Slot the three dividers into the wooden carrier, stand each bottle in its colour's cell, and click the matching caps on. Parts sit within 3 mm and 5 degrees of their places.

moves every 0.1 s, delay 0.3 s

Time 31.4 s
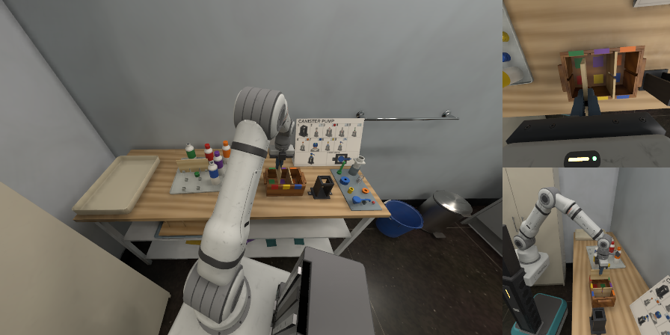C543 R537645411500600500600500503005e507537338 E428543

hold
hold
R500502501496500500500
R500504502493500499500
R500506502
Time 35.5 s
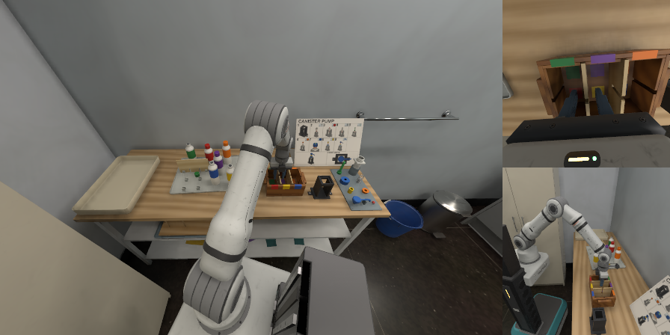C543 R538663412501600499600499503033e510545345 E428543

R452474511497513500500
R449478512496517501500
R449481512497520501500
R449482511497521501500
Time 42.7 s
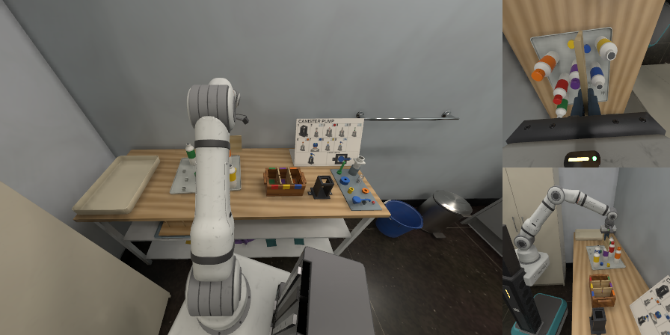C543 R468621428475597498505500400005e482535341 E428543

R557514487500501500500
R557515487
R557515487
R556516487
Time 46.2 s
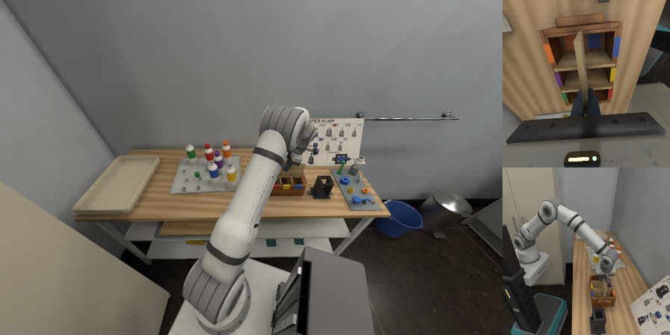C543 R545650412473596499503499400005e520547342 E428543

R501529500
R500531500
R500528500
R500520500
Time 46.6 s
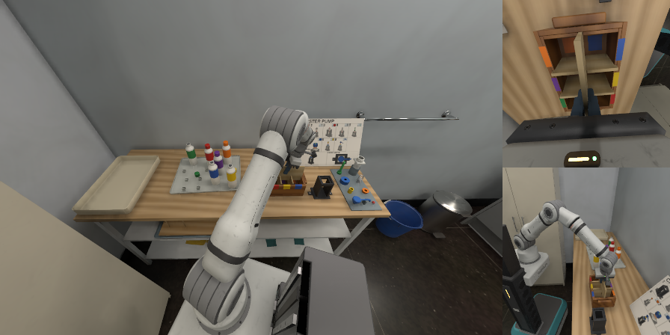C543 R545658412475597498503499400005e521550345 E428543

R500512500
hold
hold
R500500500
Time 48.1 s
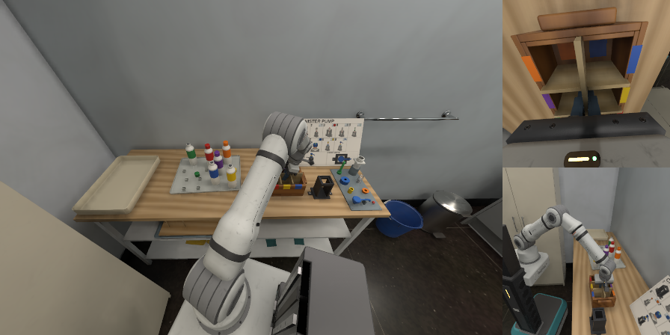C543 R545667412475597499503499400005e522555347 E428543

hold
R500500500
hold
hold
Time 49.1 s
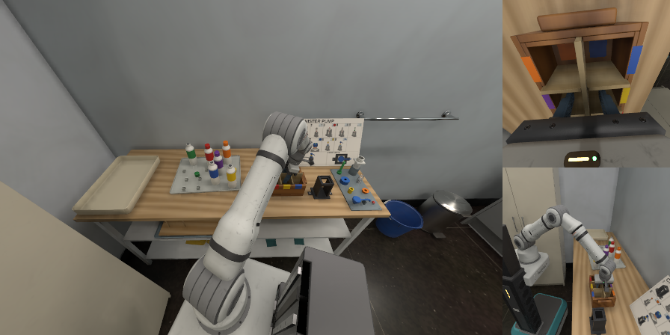C543 R545667412475597499503499400047e522555347 E428543

R499468500
R491467505500499499500
R478474512500498499500
R465482520500494497500
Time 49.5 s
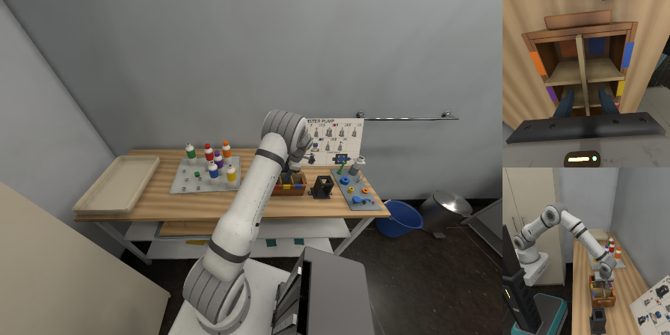C543 R545659412475597499503499400047e521550344 E428543

R459485524500490495500
R456486526501486493500
R454488526501485493500
R454488527502484493500
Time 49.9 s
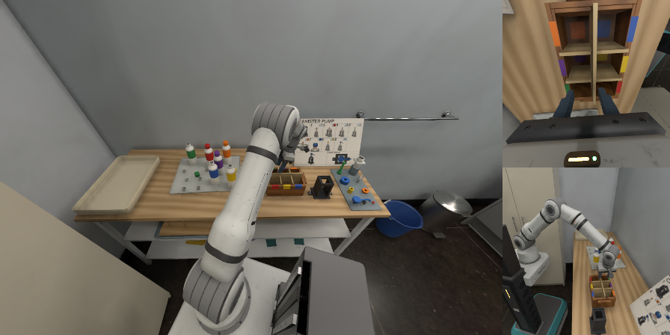C543 R533650419479598497510499401047e512547345 E428543

R454489527502484493500
R455489528503484493500
R455490528503485493500
R454490528503485493500
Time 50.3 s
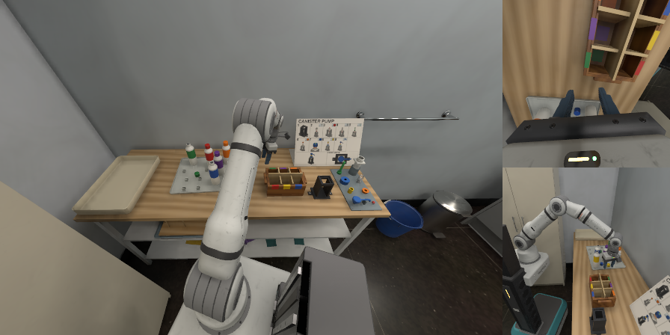C543 R511644431492600496535499406047e500546350 E428543

R454490528504484493500
R454490529505484494500
R454490529505484494500
R454490529505485494500
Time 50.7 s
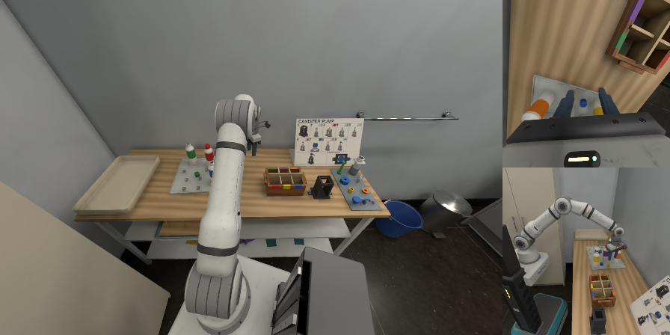C543 R495641441501600500552499415047e488549354 E428543

R453490530505484494500
R454490529505486495500
R455491528504488496500
R463493522503492498500
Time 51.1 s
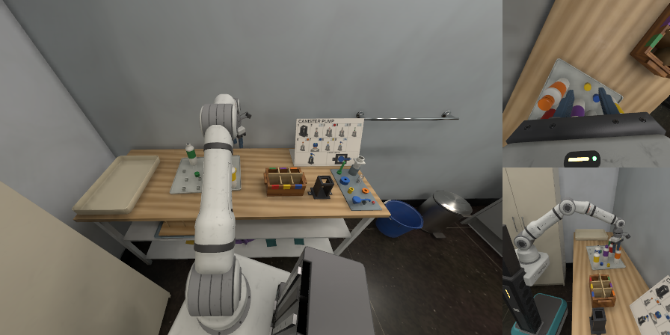C543 R476636452509599508570499428047e477554358 E428543

R473495516502496499500
R486497509
hold
hold
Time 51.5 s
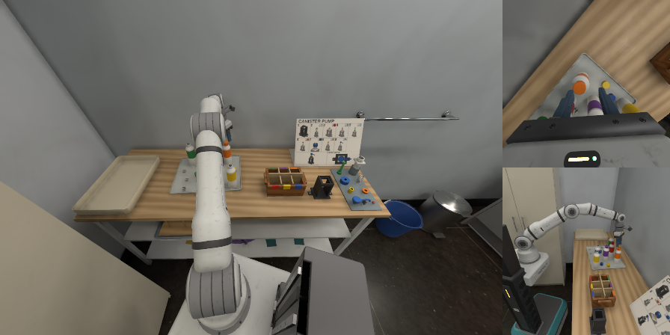C543 R459633462512598513578499437047e468562362 E428543

hold
hold
R500501500
R501506500
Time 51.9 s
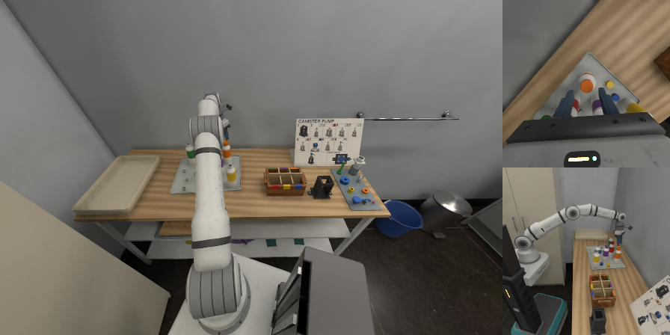C543 R459633462512598514578499437047e467563363 E428543

R502513501
R503522502
R503528503
R503525502
R502516501
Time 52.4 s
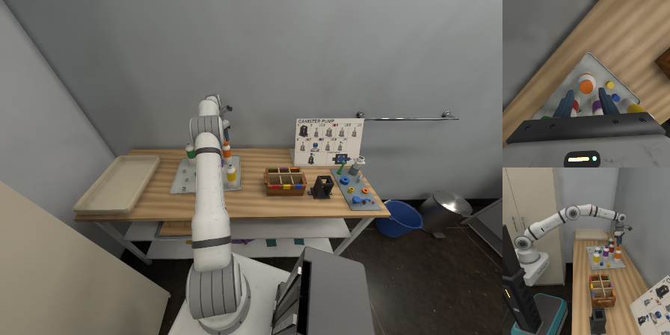C543 R459637463512598514578499437047e468565364 E428543

R501506501
hold
hold
hold
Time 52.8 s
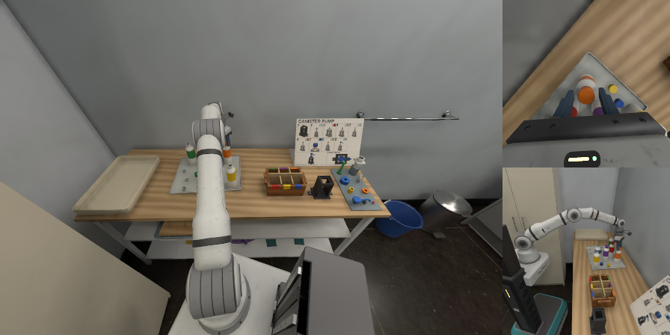C543 R460645463512598514578499437047e468568365 E428543

R500500499500500500460
R500500500500500500460
R500500500500500500460
R500499500500500500465
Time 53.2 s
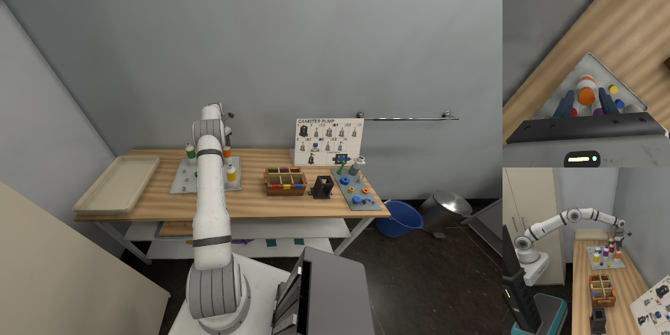C543 R460645463512598514578499437044e468568365 E428543

hold
hold
R500499500
R501495500
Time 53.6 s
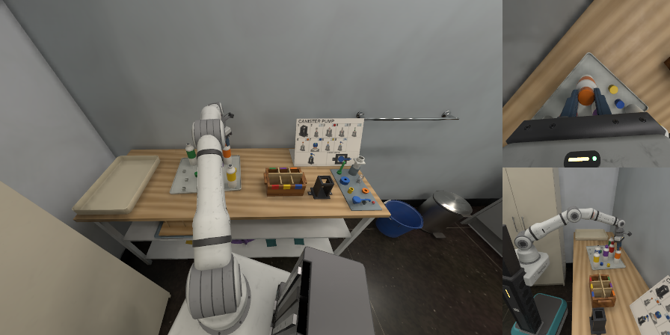C543 R460645463512598514578499437029e468568365 E428543

R503489499
R512480494
R524474489
R536472483
R544476480
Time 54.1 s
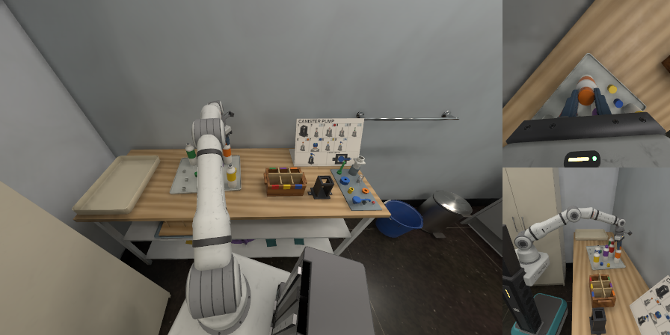C543 R462642463512598514578499437029e469565364 E428543

R547479479
R548480479500500500500
R548481478
R548482478
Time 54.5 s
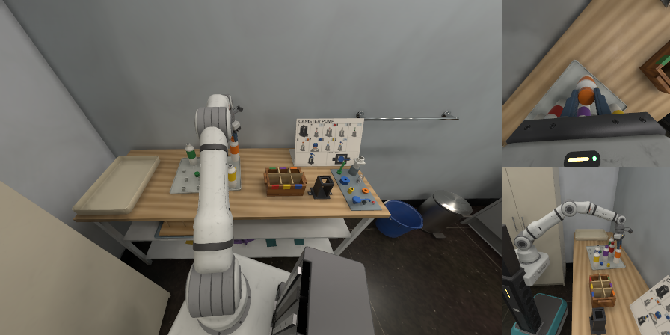C543 R479631456512598514578500437029e477552357 E428543

R549484478
R549486478
R550488478
R550489477
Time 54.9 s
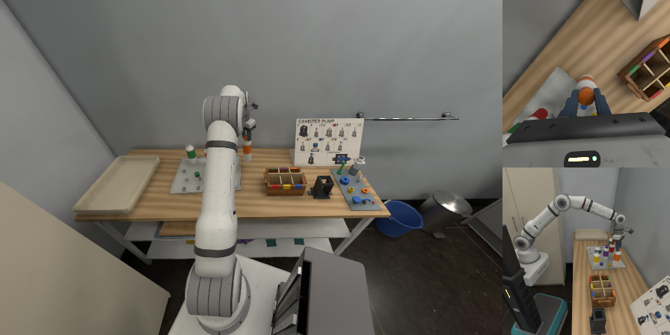C543 R501624446511598514578500437029e486543349 E428543

R550490477
R550490478
R550492478
R550494478
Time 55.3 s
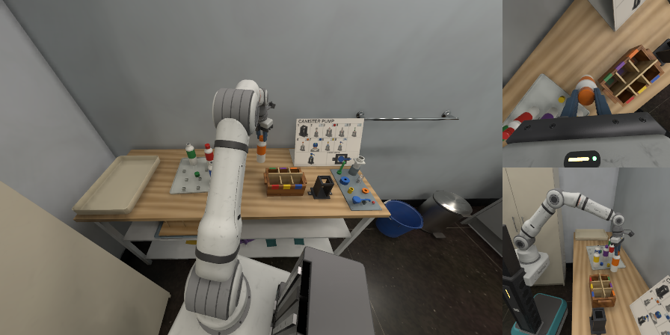C543 R519620438511598514578500437029e495537342 E428543

R551496477
R551496478
R549496478
R545498480
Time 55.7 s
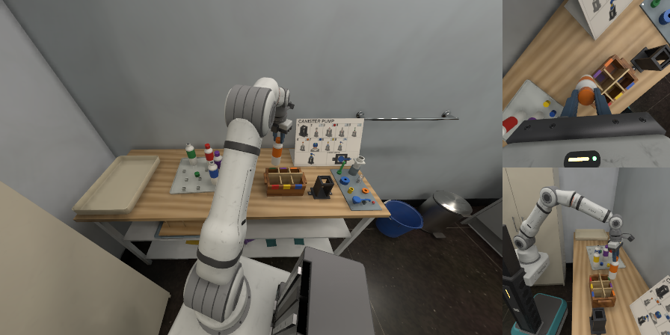C543 R540617429511598514578500437029e503535336 E428543

R535499484500500500500
R524500490
R511499495
hold
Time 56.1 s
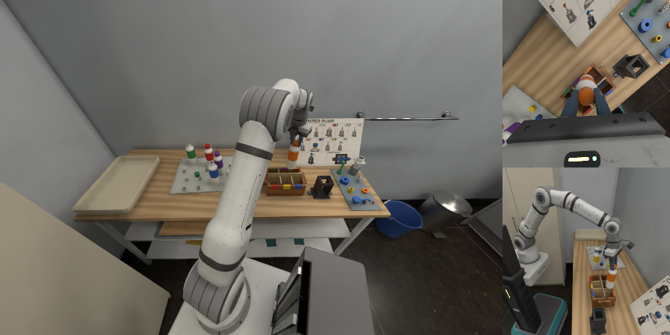C543 R558616422511598514578500437029e510535333 E428543

hold
hold
hold
R501505501
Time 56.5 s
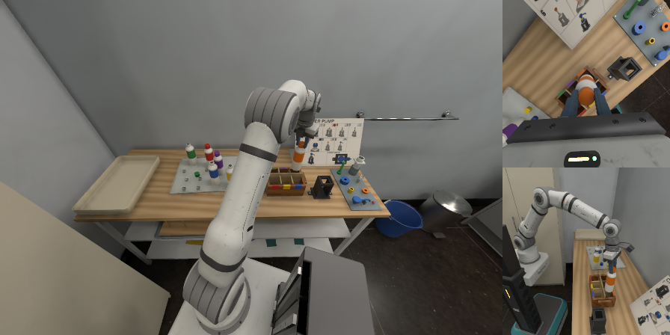C543 R561616420511598514578500437029e512535332 E428543

R501510501
R501518501
R501525500
R500535500500500499500
R500543500
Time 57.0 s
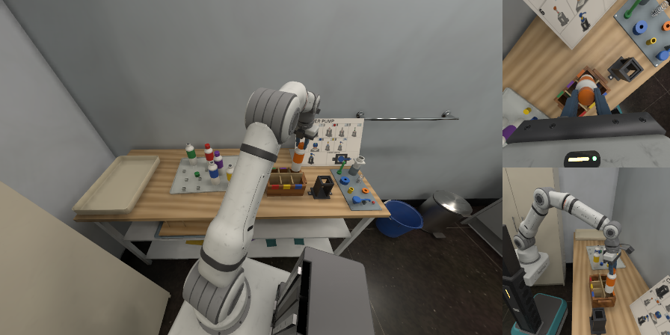C543 R561621421511598514578500437029e512536333 E428543

R500543500
R500538500
R500526500
R500515500
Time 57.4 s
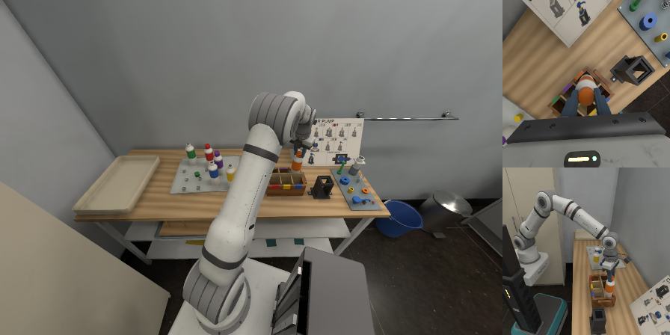C543 R562638421512598514578499438029e514540337 E428543

R500505500
hold
hold
R500501500499500500518
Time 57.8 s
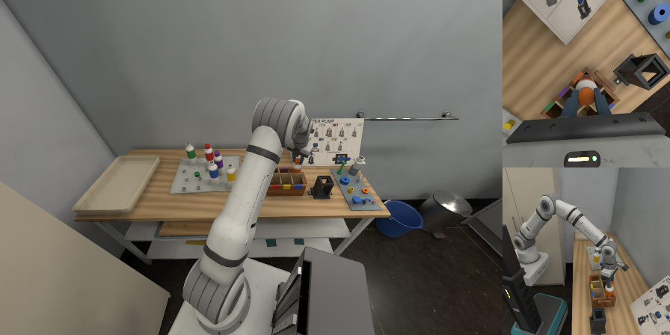C543 R562643421512598514578499438029e516542339 E428543

hold
hold
R500500500500500500500
hold
hold
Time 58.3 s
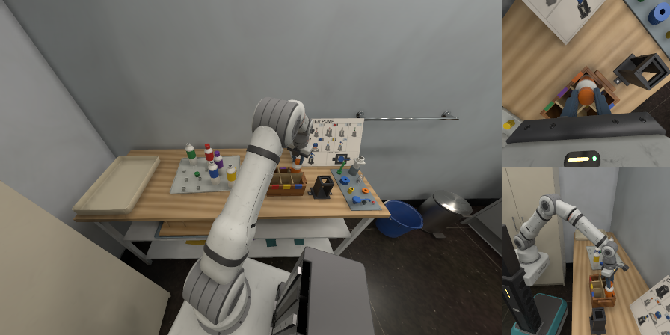C543 R562644421512598513578499438039e516543340 E428543

hold
hold
R499498500
R499491500
R498483500
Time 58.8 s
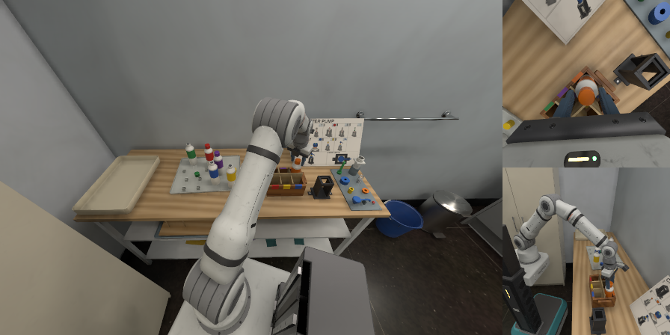C543 R562643421512598513578499438047e516543340 E428543

R490476500
R479473500
R463476500499500501500
R450483499
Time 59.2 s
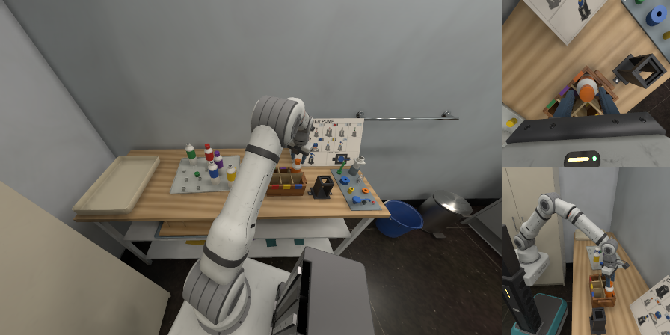C543 R560638421512598513578499437047e514540338 E428543

R443490499498500502500
R441493499498500502500
R442495499497500503500
R442496499
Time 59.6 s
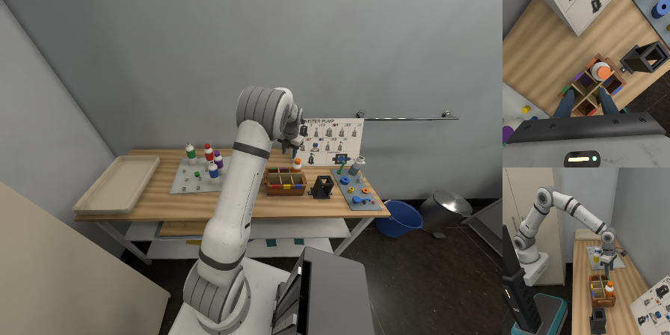C543 R542630420511599512578499438047e504533334 E428543

R442499499498500502500
R442502499498500502500
R442504499497500503500
R442504500497500503500
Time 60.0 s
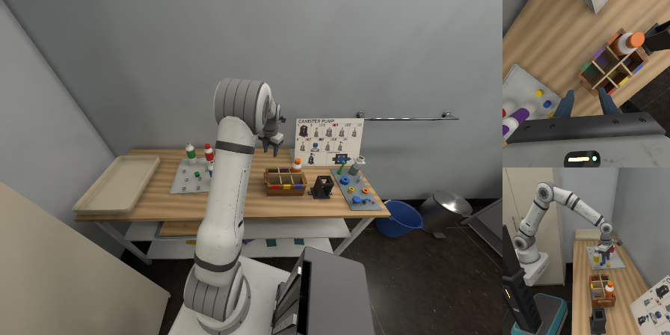C543 R518628420508599509578499437047e494530332 E428543

R442504500
R442505499498500502500
R442505499498500503500
R442505500497500503500
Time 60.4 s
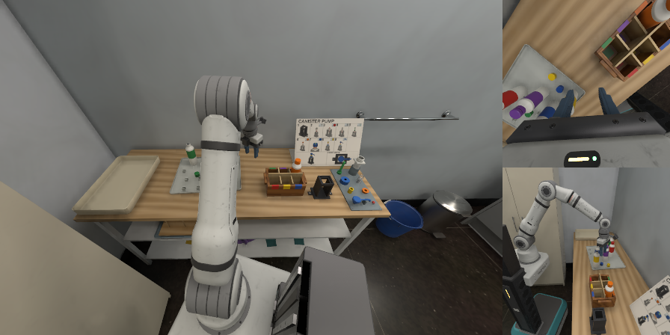C543 R494630419506600506578499437047e485529333 E428543

R443505500
R443506499498500502500
R444505499498500502500
R447504500
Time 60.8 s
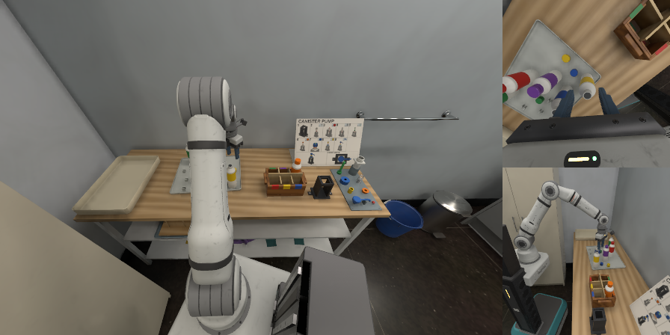C543 R471632419503600502578499437047e476530334 E428543

R459503500499500501500
R473502500
R488501500500500501500
hold
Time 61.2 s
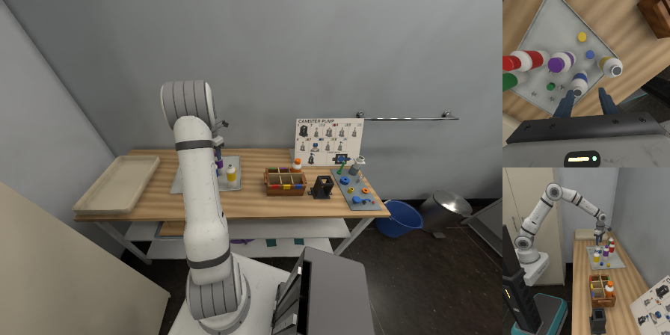C543 R450634418502600500578499437047e468533337 E428543

hold
hold
hold
hold
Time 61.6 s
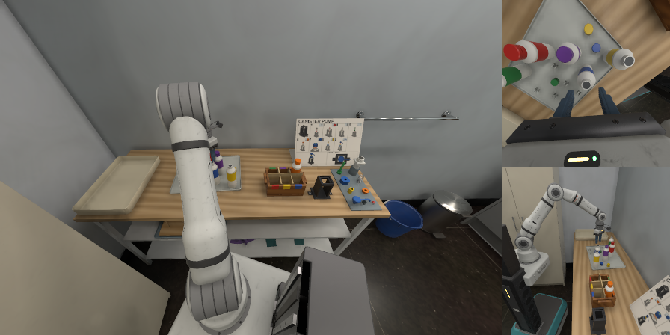C543 R446635418501600500578500437047e466533337 E428543

R500506500
R501513501
R502523501
R502528501
R501524500
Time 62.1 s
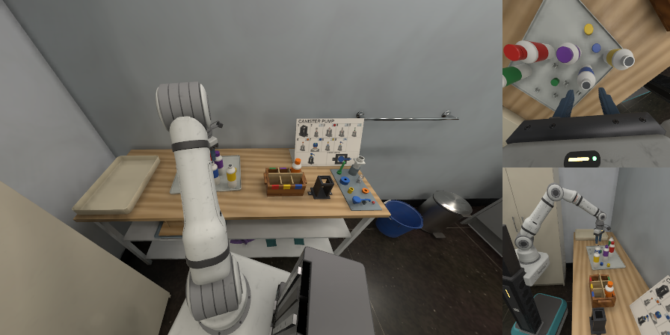C543 R446636418501600500578500437047e466534338 E428543

R500516500
R500507500
hold
hold
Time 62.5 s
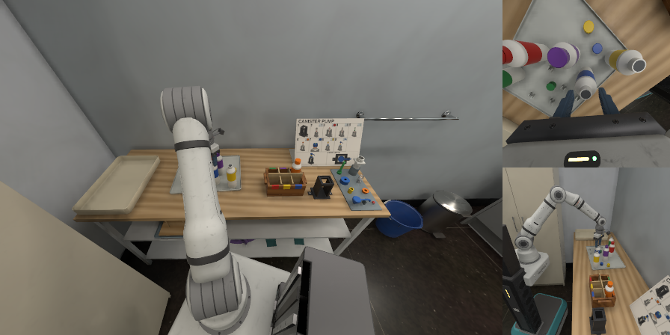C543 R447646418501600500578500437047e466537342 E428543

R500500500500500500460
R500500500500500500460
R500500500500500500460
R500499500500500500462
hold
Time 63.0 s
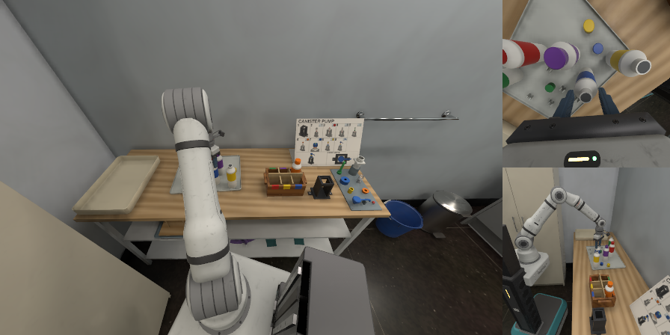C543 R447647418501600500578500437042e466538342 E428543

hold
R500500500
R500493500
R500483500
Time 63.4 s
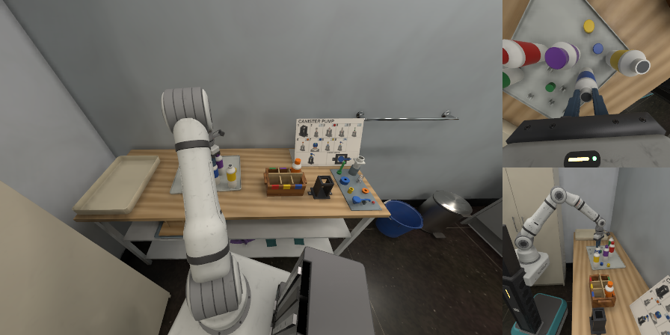C543 R447647418501600500578500437022e466537342 E428543

R501465500
R503452499
R506444498
R510444496
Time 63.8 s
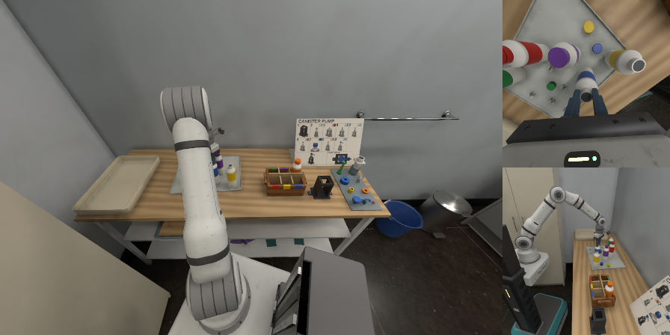C543 R447640418501600500578500437022e466535339 E428543

R517445494
R524449491
R534457488
R542468485
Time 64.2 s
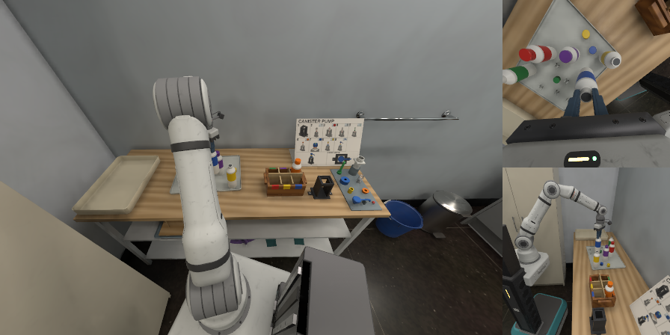C543 R451617417501600501578500437022e470528330 E428543

R550482483
R554493483
R555501486
R556505489
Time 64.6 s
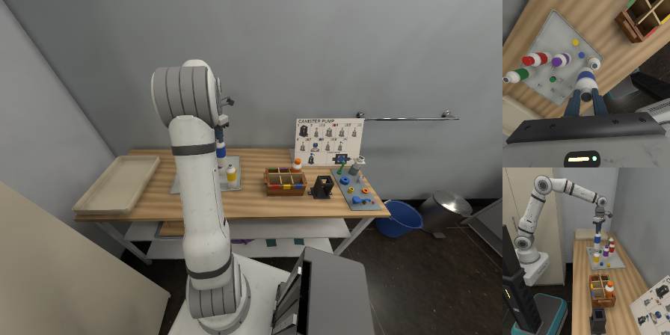C543 R468603411500600501578500437022e477522321 E428543

R557506491
R557508493
R557508495500500500500
R557510496
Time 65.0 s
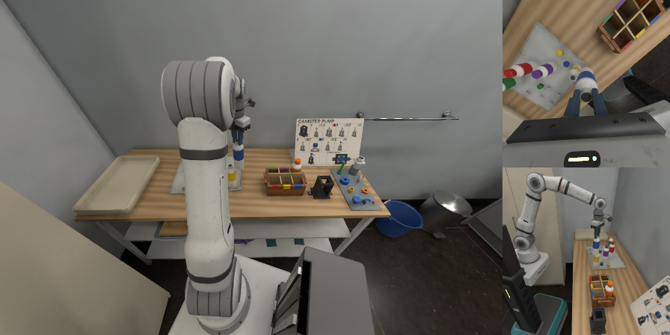C543 R491605407500600500578500437022e484520317 E428543

R558510497
R557510497
R557510498
R557510499
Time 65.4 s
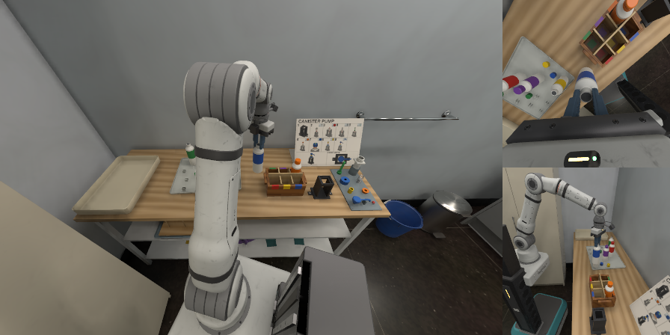C543 R517609405500600500578500437022e492522319 E428543

R557511500
R557511500
R555511500
R552510500
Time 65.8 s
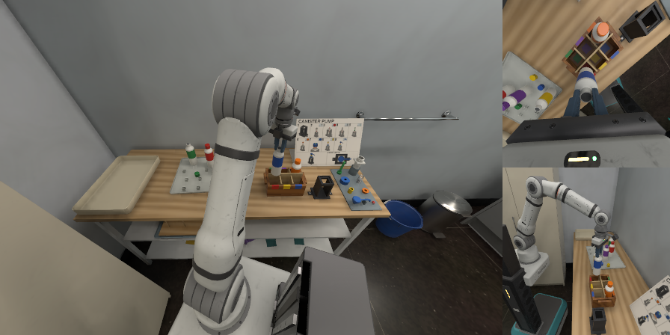C543 R538613405500600500578500437022e502526323 E428543

R540509500
R527506500
R512502500
R504500500
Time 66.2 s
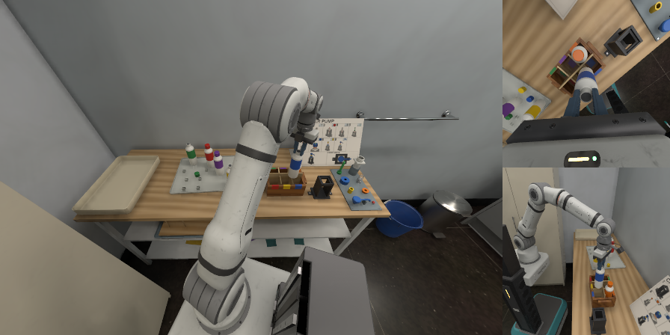C543 R558617405500600500578500437022e512532328 E428543

hold
hold
hold
R500504500
R501509500
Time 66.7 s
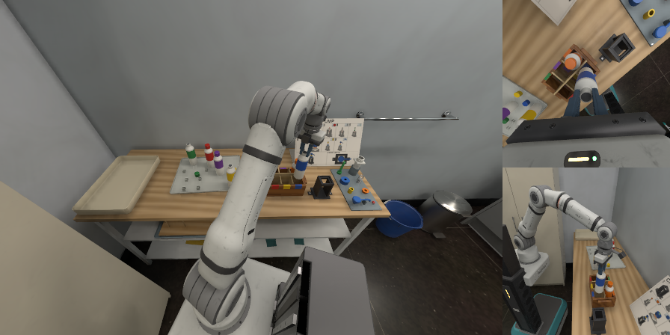C543 R562618405500600500578500437022e514533329 E428543

R501518500
R501526500
R500536500500500499500
R500542501
R499543500
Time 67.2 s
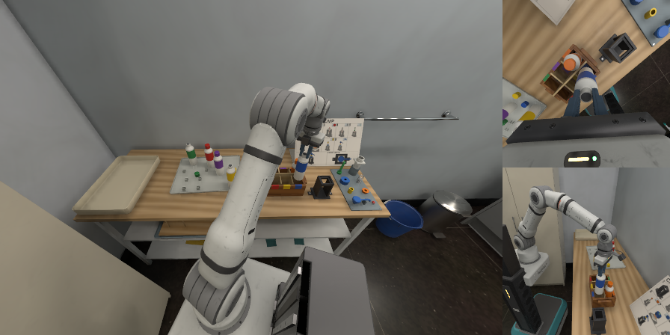C543 R562625405500600500578500437022e515535330 E428543

R500537500
R500525500
R500514500
R500506500
